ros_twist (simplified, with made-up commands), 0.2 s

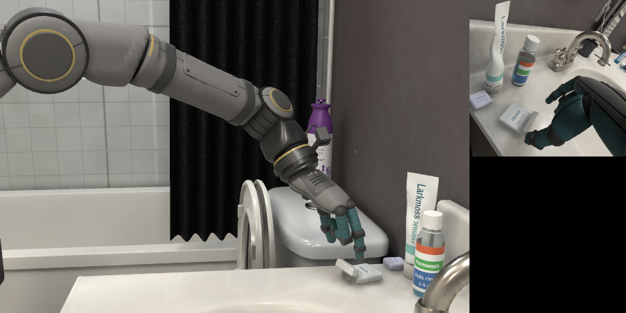R 669 96 58, 30 9 -95, 29 -96 0, 36, tips 13 6 105, 13 72 106, 5 37 62. Camera 457 -520 313, 9 97 -20, 100 -9 0

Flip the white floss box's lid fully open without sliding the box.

twist: {linear: {x: -0.115, y: -0.017, z: 0.119}, angular: {x: 0.19, y: -0.57, z: 0.01}}
gripper: {position: 0.036}
thumb: {thumb_x: 0.000, thumb_y: 0.000, thumb_z: 0.000}
index: {index_x: 0.000, index_y: 0.000, index_z: 0.000}
middle: {middle_x: 0.000, middle_y: 0.000, middle_z: 0.000}
